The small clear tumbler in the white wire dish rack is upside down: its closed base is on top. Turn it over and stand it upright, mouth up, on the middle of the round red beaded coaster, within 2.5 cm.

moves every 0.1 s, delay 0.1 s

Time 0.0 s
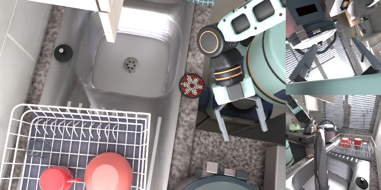C576 R565677271532534412594475525080e605584335

hold
R497500500500501500500
R491501500500502500500
R478502500501505501500
R464504500502508502500
R448506501503512502500
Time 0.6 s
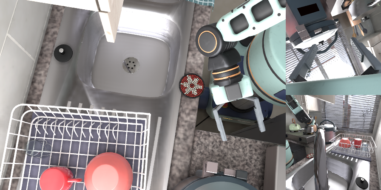C576 R563678271531535411594476523080e604584335

R436507501503515502500
R428508501503517503500
R424509500503518503500
R423509500504519503500
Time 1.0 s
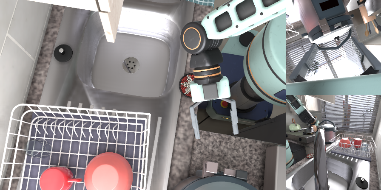C576 R545680270518538409597477509080e598588334

R423510501504519503500
R422510501504519503500
R423510501503519504500
R423511500503519504500
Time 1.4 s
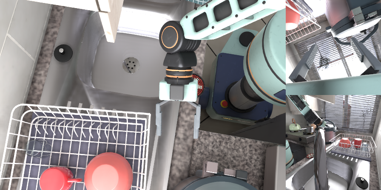C576 R521683270499542409597480489080e590593332

R423511500504519503500
R423512500504519503500
R423512500504520503500
R423513499503520504500
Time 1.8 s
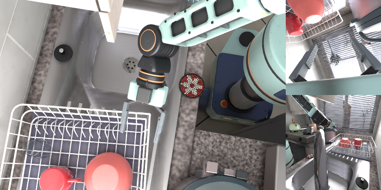C576 R497686269480545413594484470080e582599329

R424513499503519504500
R424514499504519504500
R425515499504519503500
R425516498504519503500
